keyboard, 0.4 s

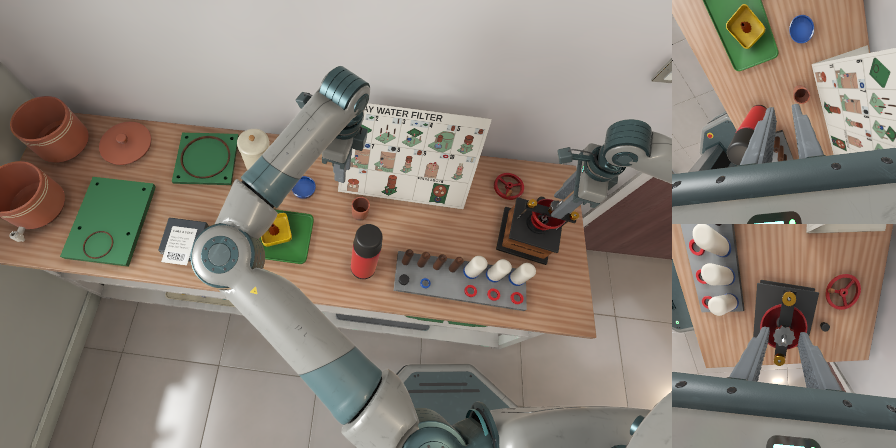R 548 921 453, 0 100 0, 33 0 95, 44. L 14 827 492, 0 100 0, 33 0 95, 25. Base. Camera 1827, 0 92 40, 100 0 0

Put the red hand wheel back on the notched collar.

R> a8 r46 w55 e20 z34
